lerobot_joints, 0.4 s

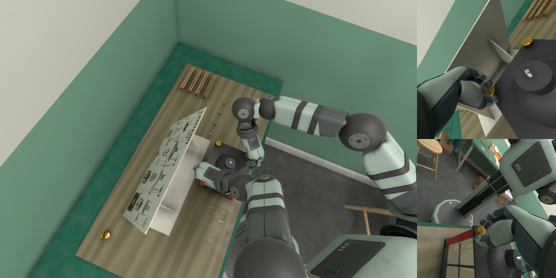R joints 113 -7 26 57 -27 -97 -124, 467 -20 194, -7 0 -100, -100 6 7, 23, tips 13 21 105, 20 56 106, 5 57 105, -8 34 55. L joints 140 5 36 121 54 9 37, 496 153 192, 7 3 -100, -90 -44 -7, 23, tips 13 -22 105, 20 -57 105, 6 -56 105, -8 -34 55. Torso joints 726. Base. Camera 388 274 880, 28 -27 -92, -53 -85 8
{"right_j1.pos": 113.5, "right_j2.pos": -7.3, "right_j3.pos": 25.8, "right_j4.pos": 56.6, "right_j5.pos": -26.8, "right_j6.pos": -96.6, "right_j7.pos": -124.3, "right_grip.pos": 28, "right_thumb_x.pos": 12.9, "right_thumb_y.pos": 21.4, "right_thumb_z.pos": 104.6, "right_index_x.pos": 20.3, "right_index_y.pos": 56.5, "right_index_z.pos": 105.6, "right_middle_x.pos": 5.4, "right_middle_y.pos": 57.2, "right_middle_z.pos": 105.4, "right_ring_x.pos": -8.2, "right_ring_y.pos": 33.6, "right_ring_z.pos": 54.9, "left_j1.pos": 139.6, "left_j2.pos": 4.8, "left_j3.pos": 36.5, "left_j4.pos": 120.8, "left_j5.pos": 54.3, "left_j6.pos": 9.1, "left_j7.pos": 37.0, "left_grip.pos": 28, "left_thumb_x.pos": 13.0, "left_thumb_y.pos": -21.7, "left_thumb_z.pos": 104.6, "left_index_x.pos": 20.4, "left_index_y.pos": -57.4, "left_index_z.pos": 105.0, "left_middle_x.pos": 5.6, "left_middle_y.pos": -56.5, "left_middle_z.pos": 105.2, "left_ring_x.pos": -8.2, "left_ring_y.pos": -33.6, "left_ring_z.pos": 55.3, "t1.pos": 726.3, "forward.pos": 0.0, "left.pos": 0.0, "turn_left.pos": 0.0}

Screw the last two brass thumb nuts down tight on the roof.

{"right_j1.pos": 114.4, "right_j2.pos": -3.6, "right_j3.pos": 27.8, "right_j4.pos": 60.5, "right_j5.pos": -23.4, "right_j6.pos": -90.7, "right_j7.pos": -118.8, "right_grip.pos": 3, "right_thumb_x.pos": 12.9, "right_thumb_y.pos": 21.8, "right_thumb_z.pos": 104.8, "right_index_x.pos": 19.5, "right_index_y.pos": 52.6, "right_index_z.pos": 105.9, "right_middle_x.pos": 5.4, "right_middle_y.pos": 47.9, "right_middle_z.pos": 105.5, "right_ring_x.pos": -8.2, "right_ring_y.pos": 33.4, "right_ring_z.pos": 54.5, "left_j1.pos": 140.7, "left_j2.pos": 10.6, "left_j3.pos": 34.3, "left_j4.pos": 124.1, "left_j5.pos": 47.5, "left_j6.pos": 15.6, "left_j7.pos": 23.4, "left_grip.pos": 19, "left_thumb_x.pos": 12.5, "left_thumb_y.pos": -23.4, "left_thumb_z.pos": 103.7, "left_index_x.pos": 19.4, "left_index_y.pos": -50.6, "left_index_z.pos": 106.1, "left_middle_x.pos": 4.6, "left_middle_y.pos": -53.9, "left_middle_z.pos": 105.4, "left_ring_x.pos": -8.2, "left_ring_y.pos": -33.6, "left_ring_z.pos": 55.4, "t1.pos": 726.2, "forward.pos": 0.0, "left.pos": 0.1, "turn_left.pos": 0.0}
